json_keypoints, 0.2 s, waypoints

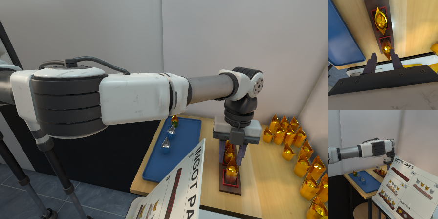R 847 100 837, 0 -14 -99, 100 -3 0, 38. Base. Camera 754 -297 1233, -20 83 -53, 98 22 -2
{"arm": {"points": [847.5, 117.1, 955.9, 818.6, 101.3, 836.9, 876.2, 99.7, 837.1]}, "base": [0.0, 0.0, 0.000]}

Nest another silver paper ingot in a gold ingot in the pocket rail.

{"arm": {"points": [803.1, 129.7, 964.9, 774.3, 116.6, 845.6, 831.8, 115.7, 845.7]}, "base": [0.0, -0.1, 0.000]}
